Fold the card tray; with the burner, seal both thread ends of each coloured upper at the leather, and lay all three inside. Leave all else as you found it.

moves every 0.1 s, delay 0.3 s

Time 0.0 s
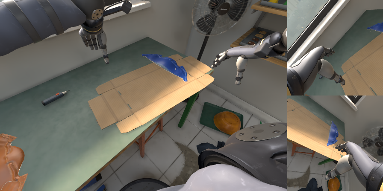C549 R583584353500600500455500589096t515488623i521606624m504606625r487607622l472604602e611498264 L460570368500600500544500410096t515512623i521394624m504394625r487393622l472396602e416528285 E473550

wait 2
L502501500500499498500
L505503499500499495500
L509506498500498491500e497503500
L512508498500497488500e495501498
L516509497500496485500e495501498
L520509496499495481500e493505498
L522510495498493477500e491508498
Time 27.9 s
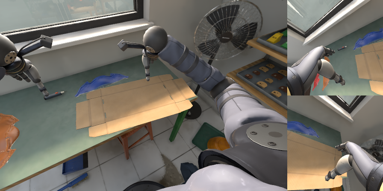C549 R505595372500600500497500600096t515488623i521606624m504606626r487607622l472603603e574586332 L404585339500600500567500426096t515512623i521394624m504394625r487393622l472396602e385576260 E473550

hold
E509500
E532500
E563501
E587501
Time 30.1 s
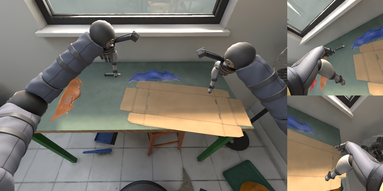C550 R580603357500600497546503589096t515488623i521606624m504606626r487607622l472603603e616587280 L467595375499600497527497404096t515512623i521394624m504394625r487393622l472396602e414580310 E500550

R547533512498503499500 L519541517498500502500
R548532512498503499500 L519541517498500501500e525506503
R548533511497503499500 L518540517498500501500e527503504
R546532511497503499500 L518539517498500501500
R542530511498503499500 L517537516498500501500
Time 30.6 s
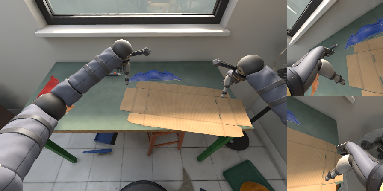C550 R605621364501600490550508586096t515488623i521606624m504606626r487607622l472603603e620588273 L477616384496600491527493404096t515512623i521394624m504394625r487393622l472396602e426585311 E500550

R537527510498503499500 L515535514498500501500
R526524507 L511531511499500501500
R516521505499501500500 L507528507
R507521502 L504523502500500500500
R500521500 L501519500
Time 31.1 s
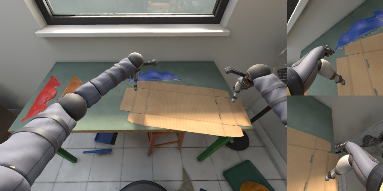C550 R629638369502599485555512583096t515488623i521606624m504606626r487607622l472603603e618589275 L486637392494599486527488404096t515512623i521394624m504394625r487393622l472396602e443586313 E500550

R499514499 L500511500
R499505500
hold
hold
hold
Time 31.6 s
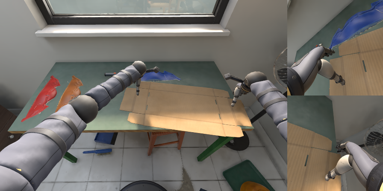C550 R633648370501599484556513582096t515488623i521606624m504606626r487607622l472603603e615592277 L488648393493599485527488404096t515512623i521394624m504394625r487393622l472396602e451588312 E500550

R500504500 L499504499
R500508500e500500500 L500509499e500498501
R500511500 L500511500e502497501
R500510500 L500510501e503498501
R499510500 L500510500e504499500
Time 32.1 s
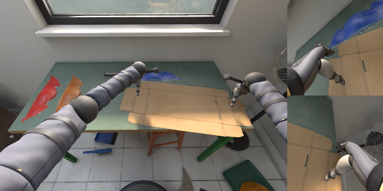C550 R633650370501599484556513582096t515488623i521606624m504606626r487607622l472603603e615592277 L488650393493599485527488404096t515512623i521394624m504394625r487393622l472396602e451588311 E500550

R500509499 L499509500e503499500
R500506500 L499505500
hold
R500505500499500500500m500501500
hold
